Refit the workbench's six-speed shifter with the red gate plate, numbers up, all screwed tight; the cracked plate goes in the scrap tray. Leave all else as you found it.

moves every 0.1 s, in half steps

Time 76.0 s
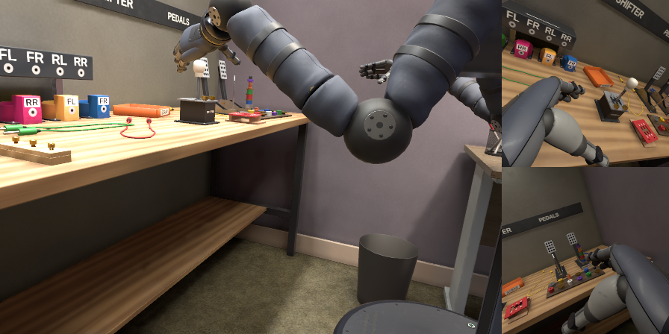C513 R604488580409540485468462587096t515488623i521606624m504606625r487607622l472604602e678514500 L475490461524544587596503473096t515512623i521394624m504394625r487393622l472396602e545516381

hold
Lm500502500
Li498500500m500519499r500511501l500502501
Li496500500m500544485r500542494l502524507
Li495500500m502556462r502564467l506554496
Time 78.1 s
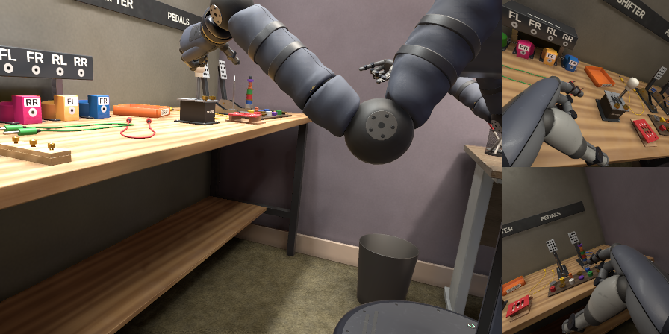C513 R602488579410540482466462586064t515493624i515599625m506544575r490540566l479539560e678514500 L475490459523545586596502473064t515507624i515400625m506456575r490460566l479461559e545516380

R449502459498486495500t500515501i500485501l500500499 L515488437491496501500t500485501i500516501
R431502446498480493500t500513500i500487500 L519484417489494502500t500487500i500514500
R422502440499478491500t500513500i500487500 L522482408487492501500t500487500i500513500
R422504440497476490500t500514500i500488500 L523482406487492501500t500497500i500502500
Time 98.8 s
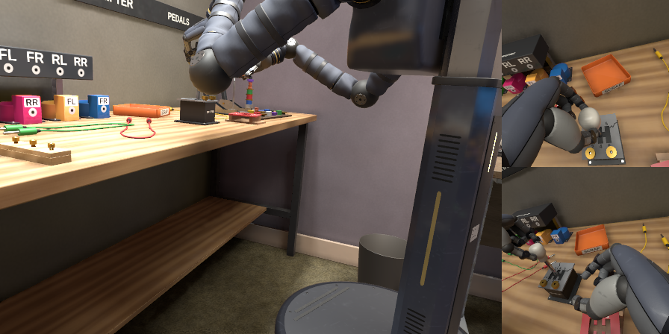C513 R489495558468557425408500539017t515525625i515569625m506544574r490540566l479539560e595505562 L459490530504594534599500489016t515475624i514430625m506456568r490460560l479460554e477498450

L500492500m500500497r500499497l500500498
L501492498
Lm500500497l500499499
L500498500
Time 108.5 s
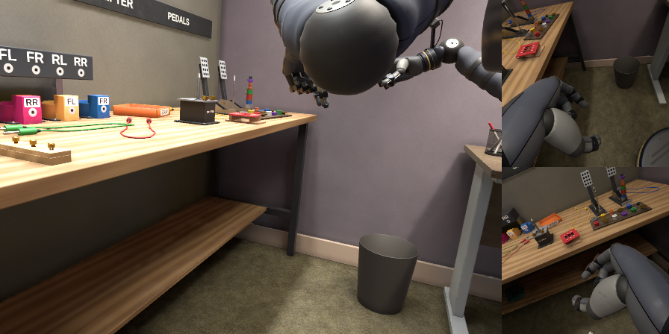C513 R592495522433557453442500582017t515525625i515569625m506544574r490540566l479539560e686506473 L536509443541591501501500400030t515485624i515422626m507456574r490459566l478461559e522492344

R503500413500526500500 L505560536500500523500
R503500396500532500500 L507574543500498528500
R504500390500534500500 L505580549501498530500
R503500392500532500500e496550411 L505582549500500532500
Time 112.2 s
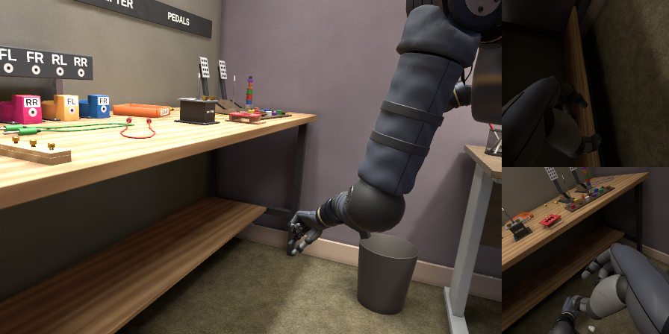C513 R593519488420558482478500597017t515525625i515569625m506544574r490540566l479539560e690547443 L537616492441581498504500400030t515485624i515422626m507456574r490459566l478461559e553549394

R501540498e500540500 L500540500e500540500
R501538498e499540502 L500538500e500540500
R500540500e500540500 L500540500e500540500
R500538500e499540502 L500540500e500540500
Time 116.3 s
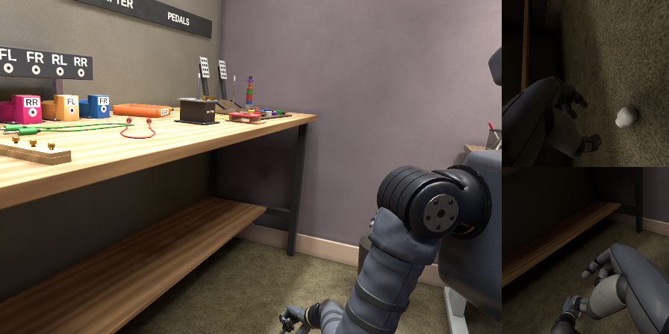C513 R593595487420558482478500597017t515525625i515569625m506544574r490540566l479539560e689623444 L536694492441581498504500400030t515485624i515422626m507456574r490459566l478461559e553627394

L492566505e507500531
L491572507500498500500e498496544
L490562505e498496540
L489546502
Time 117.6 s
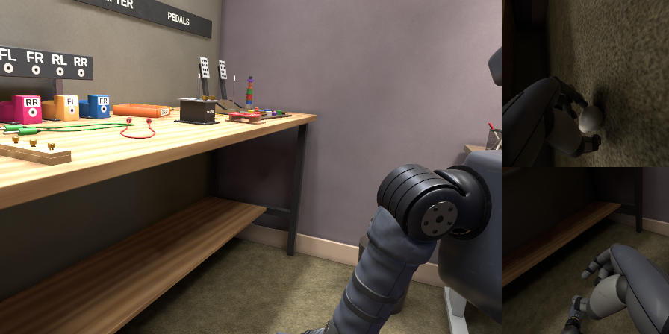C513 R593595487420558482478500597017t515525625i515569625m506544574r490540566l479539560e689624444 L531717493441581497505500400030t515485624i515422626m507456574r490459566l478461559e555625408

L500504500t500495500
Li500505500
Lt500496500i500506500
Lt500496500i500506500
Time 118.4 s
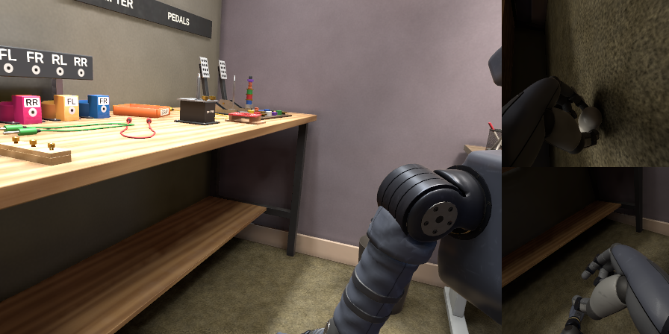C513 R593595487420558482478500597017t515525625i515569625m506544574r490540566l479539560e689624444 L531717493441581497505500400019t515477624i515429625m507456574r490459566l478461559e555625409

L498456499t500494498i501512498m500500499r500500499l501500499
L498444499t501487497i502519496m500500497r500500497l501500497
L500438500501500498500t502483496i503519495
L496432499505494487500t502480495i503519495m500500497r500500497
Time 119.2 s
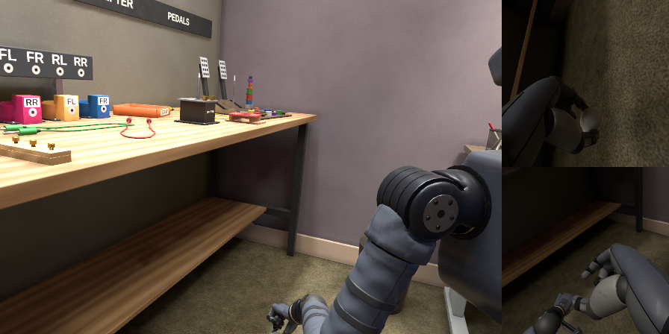C513 R593595487420558482478500597017t515525625i515569625m506544574r490540566l479539560e689624444 L530689493462592502514507401016t515476624i515433625m507456568r491459560l480460554e542623391

L491422496510490468500
L493422497512488468500m500500497r499499497l500500498
L493422497513488466500
L491420496513488466500
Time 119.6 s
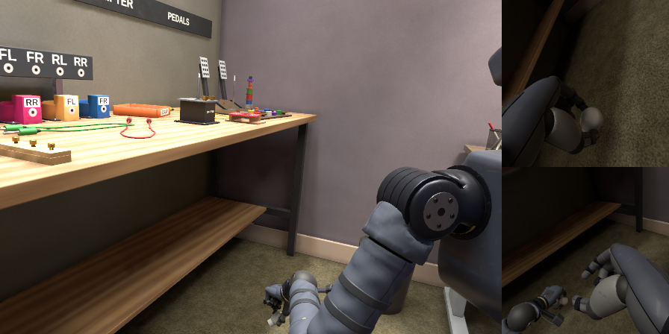C513 R593595487420558482478500597017t515525625i515569625m506544574r490540566l479539560e689624444 L529671492486599509525512404016t515476624i515433625m507456565r490459557l479460552e534619385

L491422496511490466500m500499498r500499499l500499499
L491424496511490466500
L491424496512488468500
L491424496512488468500r500499499l500499499
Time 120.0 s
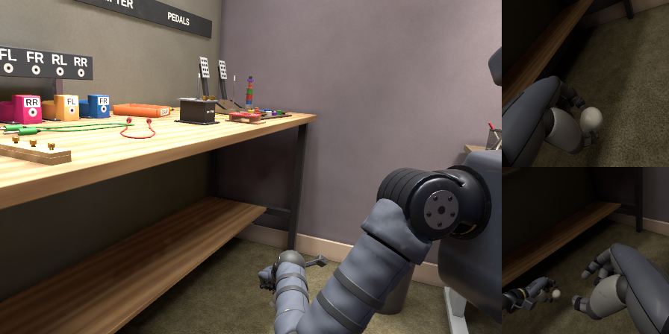C513 R593595487420558482478500597017t515525625i515569625m506544574r490540566l479539560e689624444 L528656492507598517534513407017t515476624i515433625m507455563r490458557l479459551e527615380

L491424496513488466500
L491424496511488466500
L491424496510490468500
L493426495512490468500
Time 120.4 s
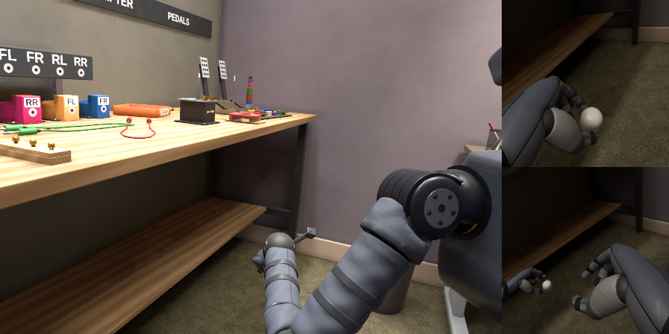C513 R593595487420558482478500597017t515525625i515569625m506544574r490540566l479539560e689624444 L527637491532590529547512413017t515476624i515433625m507455563r490457556l478458551e523612377

L493426495513488466500
L493426497513488466500
L493426497513488466500
L493426495513488466500
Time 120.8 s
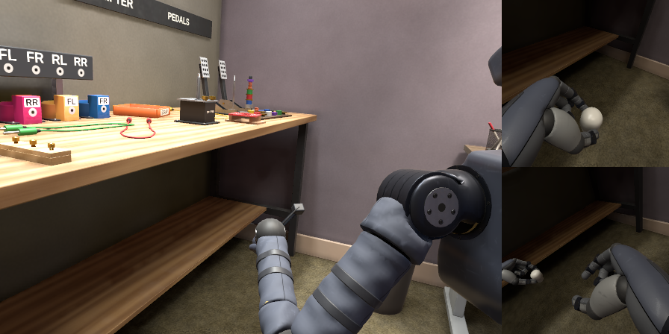C513 R593595487420558482478500597017t515525625i515569625m506544574r490540566l479539560e689624444 L526619491550576542557507418017t515476624i515433625m507455563r490457556l478458551e523611374

L493428495512490468500
L494436498509492471500
L494448498507492477500
L496472499505496487500
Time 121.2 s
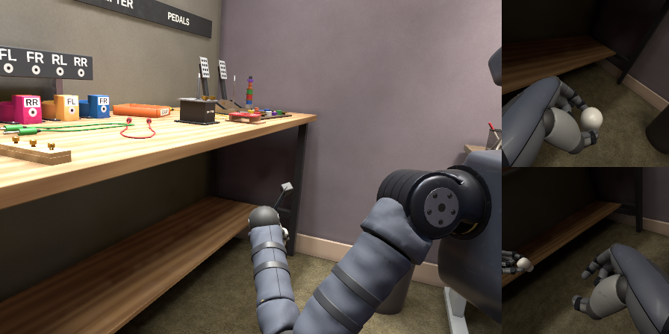C513 R593595487420558482478500597017t515525625i515569625m506544574r490540566l479539560e689624444 L525605490561561551564500423017t515476624i515433625m507455563r490457556l478458551e523611375

L500492500
hold
hold
hold
R500496500 L501496498
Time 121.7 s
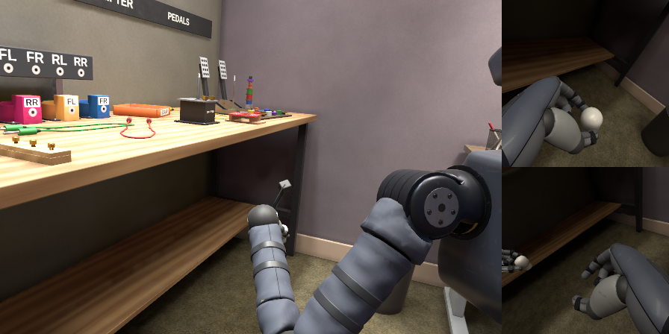C513 R593595487420558482478500597017t515525625i515569625m506544574r490540566l479539560e689624444 L525604490562559552564500423017t515476624i515433625m507455563r490457556l478458551e524611375

R500490500e500490500 L501490498e497488497
R500484500e501482498 L500484500e499480497
R500478500e501476496 L500478500e501476498
R500474500e501472498 L500472500e501472498
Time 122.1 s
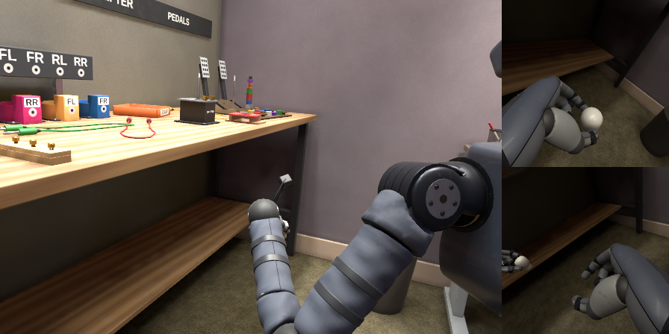C513 R593591487420558482478500597017t515525625i515569625m506544574r490540566l479539560e689620444 L525599490562559552564500423017t515476624i515433625m507455563r490457556l478458551e523608375

R500466500e503466499 L500466500e501466498
R500460500e502460501 L500460500e500460500
R500454500e499458502 L500454500e498458499
R501450498e496458505 L500448500e495456502
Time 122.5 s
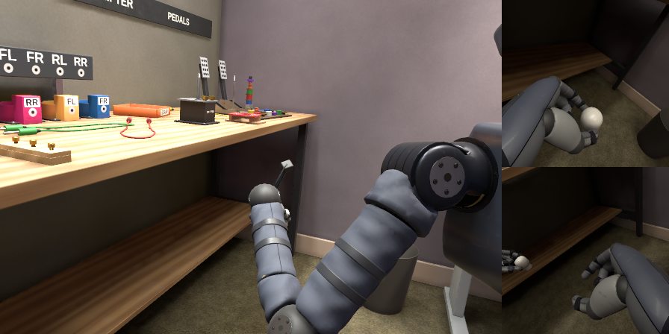C513 R593581487420558482478500597017t515525625i515569625m506544574r490540566l479539560e689612444 L525590490562559552564500423017t515476624i515433625m507455563r490457556l478458551e523599375

R502450501e496458505 L500450500e495458502
R502456501e499460502 L500458500e500460500
R500458500e500460500 L500458500e500460500
R500460500e500460500 L500458500e500460500
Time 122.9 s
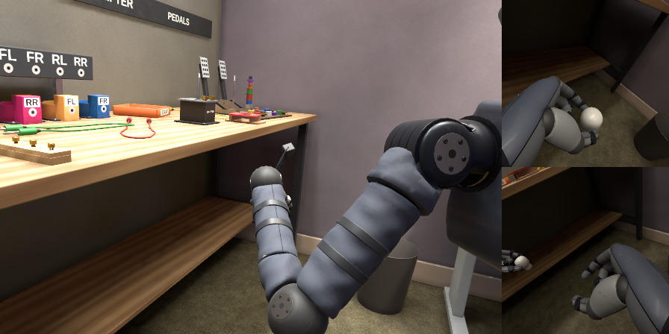C513 R594571487420558482478500597017t515525625i515569625m506544574r490540566l479539560e688602445 L525580490562559552564500423017t515476624i515433625m507455563r490457556l478458551e523590375

R500460500e500460500 L500458500e500460500
R500460500e500460500 L500460500e501460498
R500460500e501460498 L500460500e501460498
R500460500e500460500 L500460500e501460498
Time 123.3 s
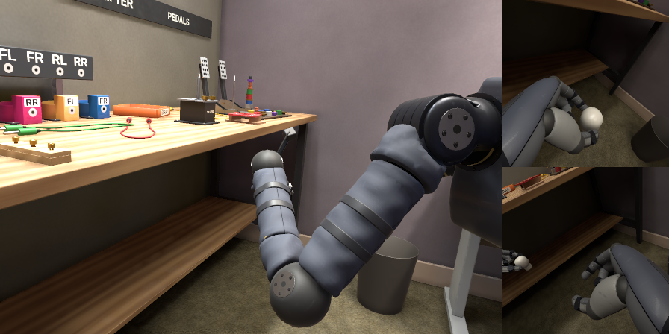C513 R594562487420558482478500597017t515525625i515569625m506544574r490540566l479539560e688593445 L525571490562559552564500423017t515476624i515433625m507455563r490457556l478458551e522581375

R500462500e501460498 L500460500e501460498
R500460500e500460500 L500458500e501460498
R500460500e500460500 L500460500e501460498
R500460500e502460501 L500460500e501460498
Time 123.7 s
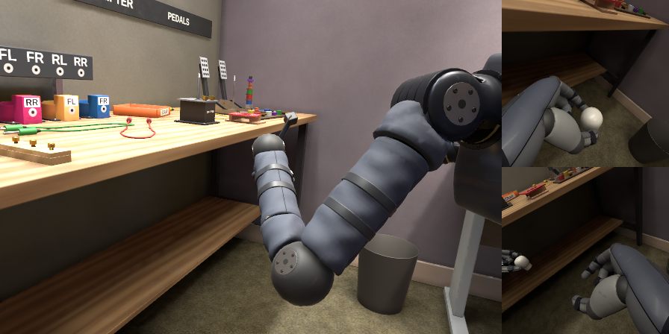C513 R593553488420558482478500597017t515525625i515569625m506544574r490540566l479539560e688584445 L525562490562559552564500423017t515476624i515433625m507455563r490457556l478458551e522572375

R500458500e499460502 L500458500e500460500
R500458500e500460500 L500458500e500460500
R500460500e501460498 L500460500e501460498
R501462498e501460498 L500462500e501460498
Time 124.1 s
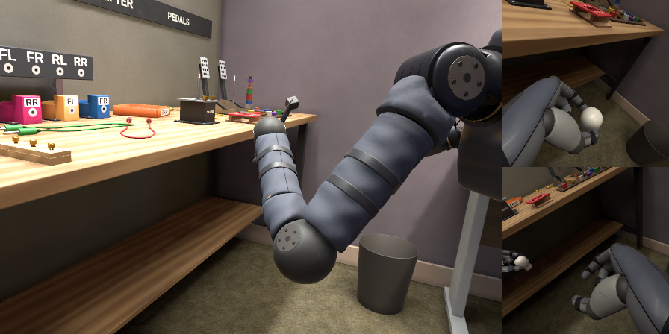C513 R593544488420558482478500597017t515525625i515569625m506544574r490540566l479539560e688575445 L525553490562559552564500423017t515476624i515433625m507455563r490457556l478458551e522563375

R501462498e501460498 L501462498e501460498
R500458500e499460502 L501458498e500460500
R500458500e499460502 L500456500e500460500
R500460500e501460498 L500460500e500460500
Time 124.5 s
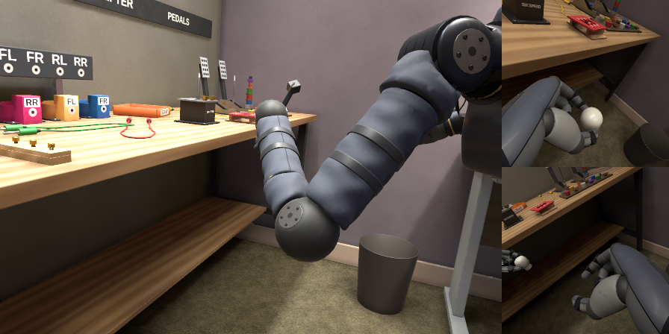C513 R593535487420558482478500597017t515525625i515569625m506544574r490540566l479539560e688566445 L525544490562559552564500423017t515476624i515433625m507455563r490457556l478458551e522554375

R500458500e500460500 L500458500e500460500
R500460500e500460500 L500460500e500460500
R500462500e503460499 L500462500e501460498
R500462500e503460499 L500460500e501460498
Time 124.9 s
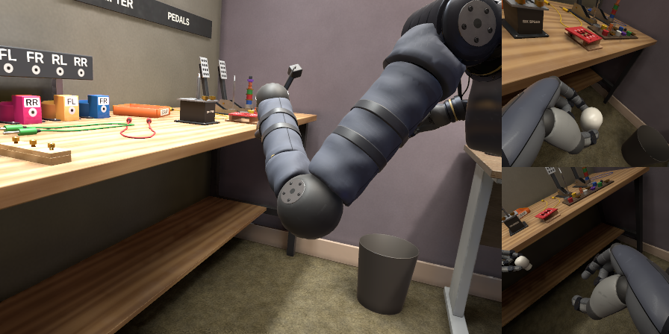C513 R593526487420558482478500597017t515525625i515569625m506544574r490540566l479539560e688557445 L525535490562559552564500423017t515476624i515433625m507455563r490457556l478458551e523545375

R502458501e500460500 L502458501e500460500
R502458501e500460500 L500458500e500460500
R500460500e500460500 L500458500e501460498
R500460500e501460498 L500460500e501460498
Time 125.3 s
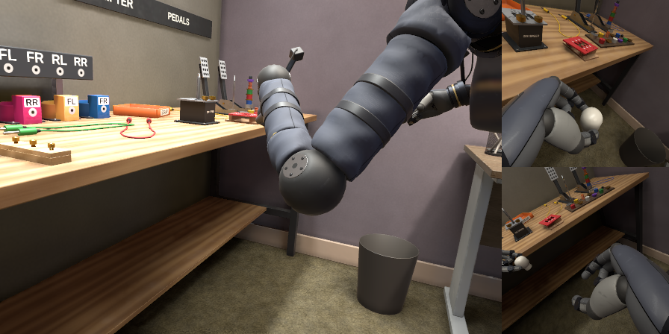C513 R593517488420558482478500597017t515525625i515569625m506544574r490540566l479539560e688548445 L525526490562559552564500423017t515476624i515433625m507455563r490457556l478458551e523536375

R500460500e501460498 L500460500e501460498
R501458498e500460500 L500458500e501460498
R501460498e500460500 L500460500e501460498
R500460500e500460500 L500460500e501460498
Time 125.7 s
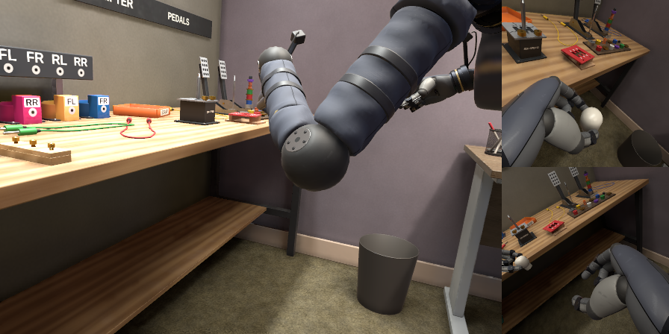C513 R594508487420558482478500597017t515525625i515569625m506544574r490540566l479539560e688539445 L525517490562559552564500423017t515476624i515433625m507455563r490457556l478458551e523527375

R500460500e500460500 L501458498e500460500
R500460500e500460500 L501458498e500460500
R500460500e501460498 L500460500e501460498
R500466500e504460495 L500466500e503460497
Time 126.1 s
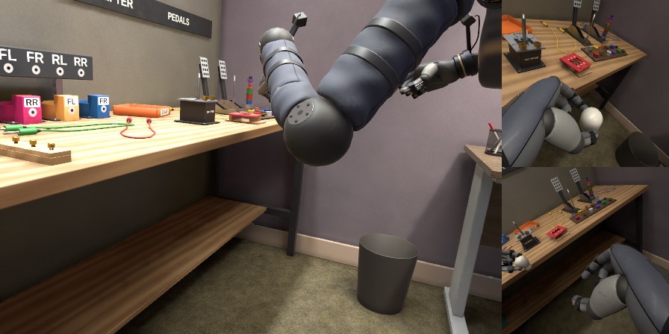C513 R593499487420558482478500597017t515525625i515569625m506544574r490540566l479539560e688530445 L525508490562559552564500423017t515476624i515433625m507455563r490457556l478458551e523518375

R500472500e505462491 L500472500t503479494e506464496
R500478500e504472495 L502478501e503474497
R500484500e501484498 L502484501e501484498
R500492500e500492500 L500490500e500492500
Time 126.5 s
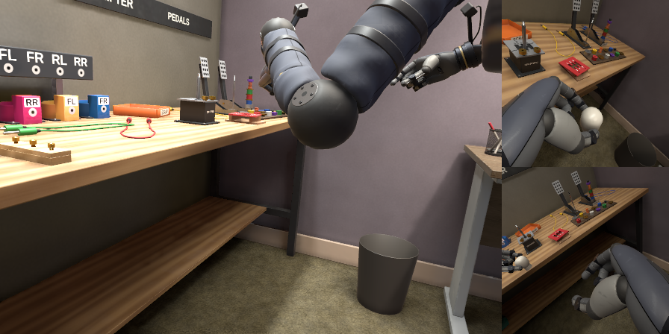C513 R593495488420558482478500597017t515525625i515569625m506544574r490540566l479539560e689524444 L525504490562559552564500423017t515476624i515433625m507455563r490457556l478458551e523511374

Re500498500 Le500498500
hold
hold
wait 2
B502500502
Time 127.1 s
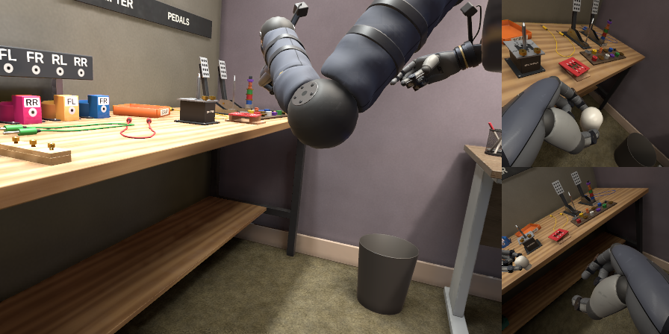C513 R593495487420558482478500597017t515525625i515569625m506544574r490540566l479539560e689523444 L525504490562559552564500423017t515476624i515433625m507455563r490457556l478458551e523511374

B508500508
B518500517
B530501527
L497504503 B540501537
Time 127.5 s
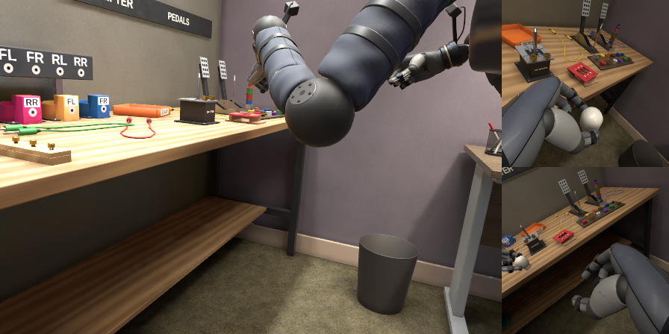C513 R585495494422558477471499596017t515525625i515569625m506544574r490540566l479539560e685524454 L517503492558559556569500428017t515476624i515433625m507455563r490457556l478458551e522511377

B548502544
R497500501 B555502550
B560503554
L497500501500498500500 B563503557
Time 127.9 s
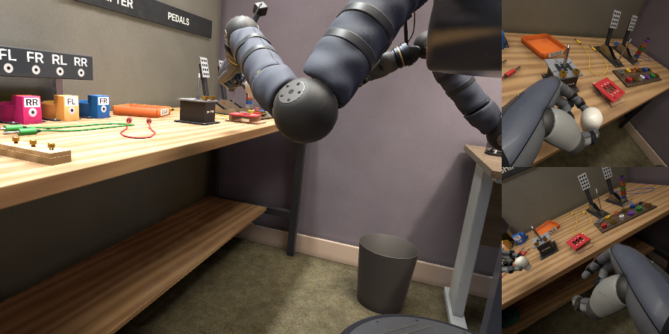C513 R561495510426558465457500590017t515525625i515569625m506544574r490540566l479539560e667523484 L494504497549559564580500440017t515476624i515433625m507455563r490457556l478458551e519511383

B565504559
B565504558
B562503555
Lt501480495 B557503550
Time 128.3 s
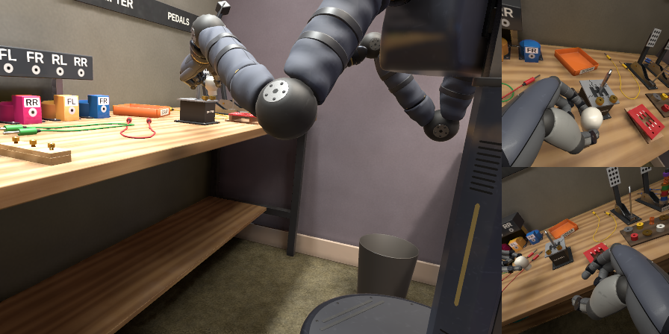C513 R532495523434558452441500581017t515525625i515569625m506544574r490540566l479539560e640523517 L468504499536559572589500455017t515476624i515433625m507455563r490457556l478458551e513511391

B551502546
B543502539
L503498499 B534501531
B524501522
